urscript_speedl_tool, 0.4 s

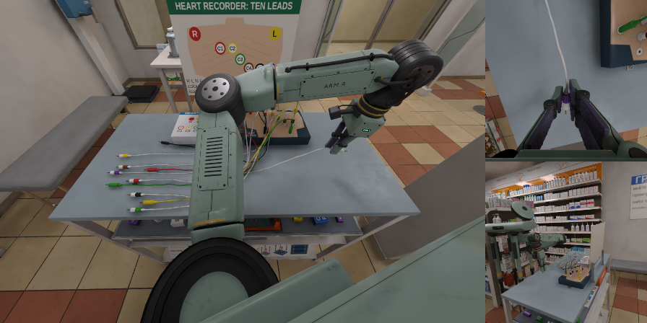R 291 359 363, -7 99 13, 11 -13 99, 11. Base. Camera 1343, 0 76 65, 100 0 0

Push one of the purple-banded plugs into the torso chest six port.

speedl(in_tool([0.047, 0.102, -0.016, -0.75, 0.55, 0.73]), a=5)
rq_move(255)
set_base([0.000, 0.000, 0.000])
